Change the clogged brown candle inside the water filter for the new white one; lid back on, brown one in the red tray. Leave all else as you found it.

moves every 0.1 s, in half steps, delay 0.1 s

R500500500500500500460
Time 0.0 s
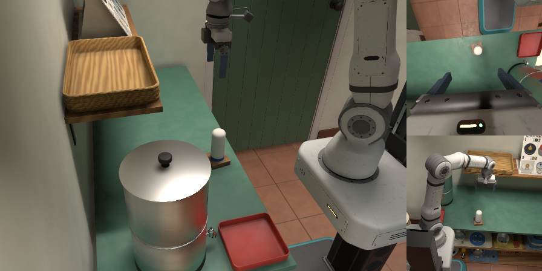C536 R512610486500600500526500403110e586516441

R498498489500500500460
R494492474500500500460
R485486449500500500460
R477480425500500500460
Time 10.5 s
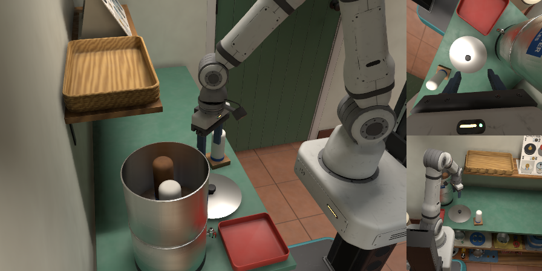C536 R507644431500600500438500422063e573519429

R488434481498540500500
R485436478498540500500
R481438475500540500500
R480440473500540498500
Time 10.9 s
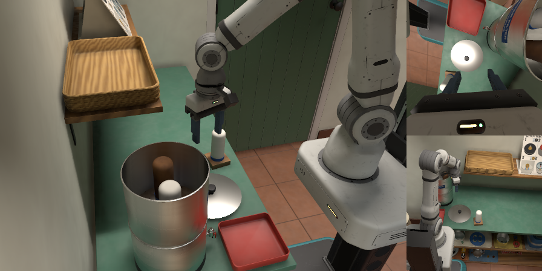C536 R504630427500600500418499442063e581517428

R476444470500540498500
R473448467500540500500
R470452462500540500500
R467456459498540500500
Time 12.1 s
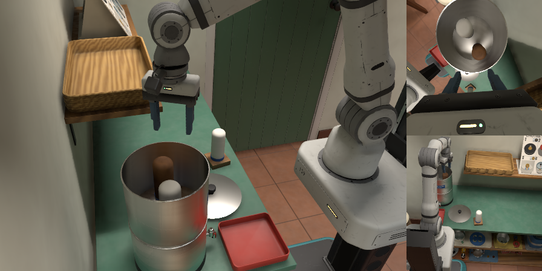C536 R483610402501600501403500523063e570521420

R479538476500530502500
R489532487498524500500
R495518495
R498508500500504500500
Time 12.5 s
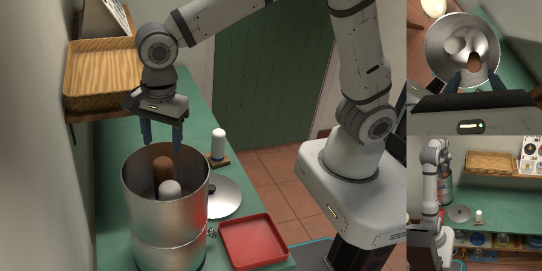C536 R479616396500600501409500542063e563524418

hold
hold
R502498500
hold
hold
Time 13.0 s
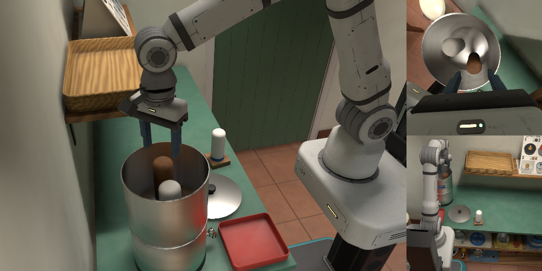C536 R478618396500600500411500546063e562524417

R502498500
hold
hold
hold
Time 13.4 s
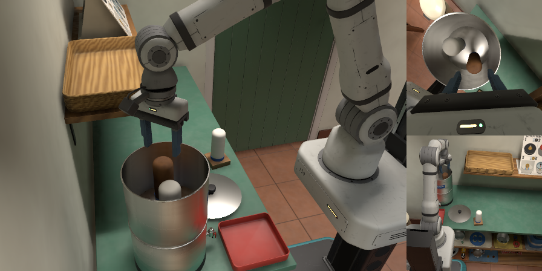C536 R478618396500600500411500546063e563524417

hold
R500514500
R500530500
R500554498
R500566498
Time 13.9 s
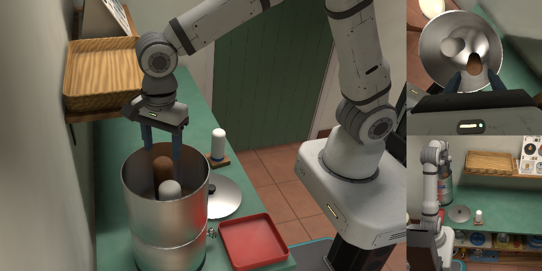C536 R478622396500600500411500546063e562525417

R500566498
R498556500
R500542500
R500530500
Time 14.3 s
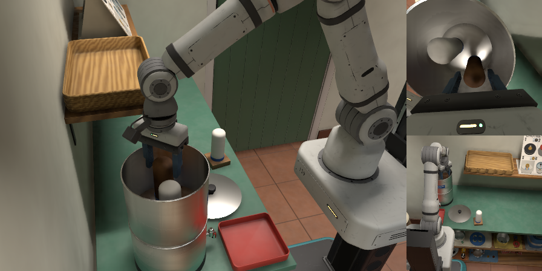C536 R478635396500600500411500546063e557528416

R502516500
hold
R500500500
hold
hold
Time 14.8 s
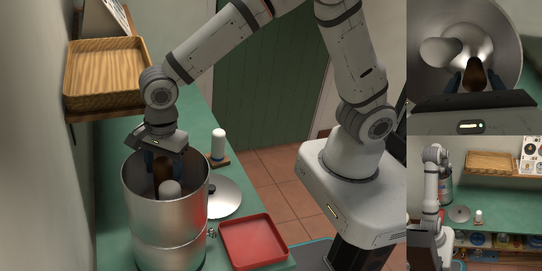C536 R478638396500600500411500546063e555529415

hold
hold
R500500500
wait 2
R500500500500500500460
R500500500500500500460
R500500500500500500460
R500500500500500500460
R500500500500500500460
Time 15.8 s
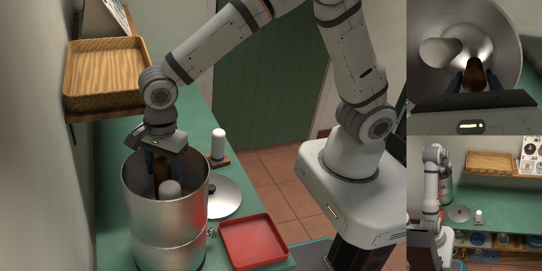C536 R478638396500600500411500546051e555529415

R500500500500500500490
R500500500500500500490
R500500500500500500490
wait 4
R500498500500494500500
R500498500500484500500
R500498500500462500500
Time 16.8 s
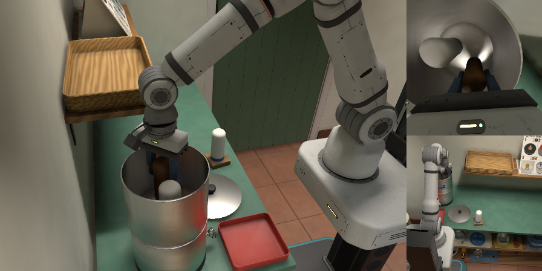C536 R478638396500600500411500545046e555529415

R500498500500438500500
R500498500500412500500
R500498500500394500500
R500498500500386500500
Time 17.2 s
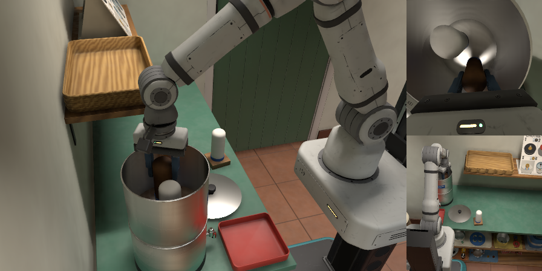C536 R478638396500600500400500508046e555529415

R500498500500386500500
R500498500500386500500
R500498500500384502500
R500498500500384502500
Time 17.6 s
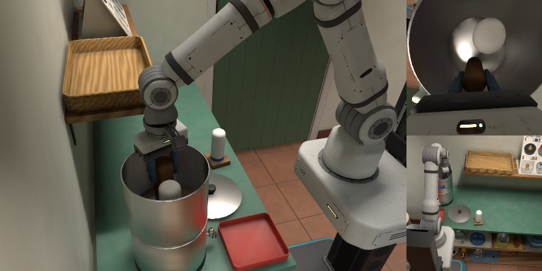C536 R478638396500600500425500434046e555529415

R500498500500386500500
R500498500500386500500
R500500500500384502500
R498500500500384500500
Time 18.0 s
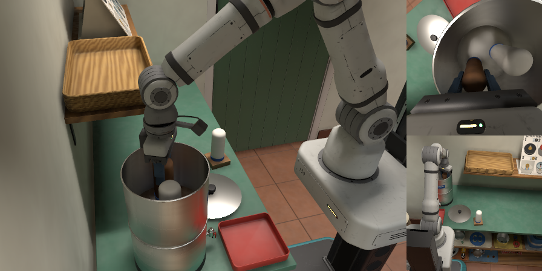C536 R478638396500600500495500400046e555529415

R498500500500386500500
R498500500498386500500
R500500500498386500500
R500500500498384500500
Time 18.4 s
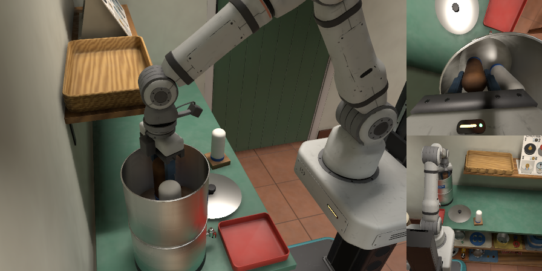C536 R478637396500600501568500427046e555529415

R500500500498384500500
R500500500498386500500
R500500500498386500500
R500500500500386500500
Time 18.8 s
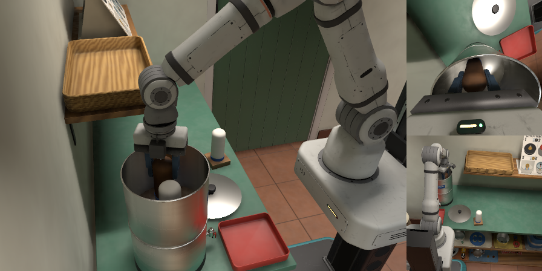C536 R478637396500600501599500488046e555529415

R500500500500384500500
R500500500500384500500
R500500500500390500500
R500500500500414500500
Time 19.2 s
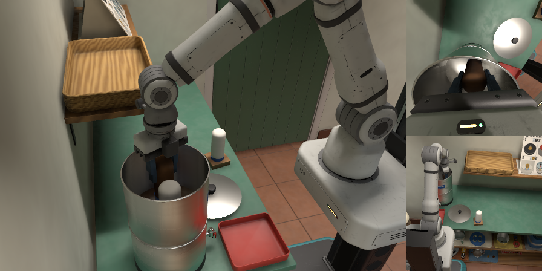C536 R478637396500600500578500563046e555529415

R500500500500444500500
R500500500500472500500
hold
hold
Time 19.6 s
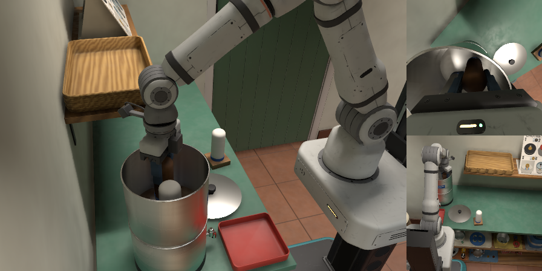C536 R478637396500600500534500594046e555529415

hold
R500500500500500500512
R500500500500504500500
R500500500500512500500
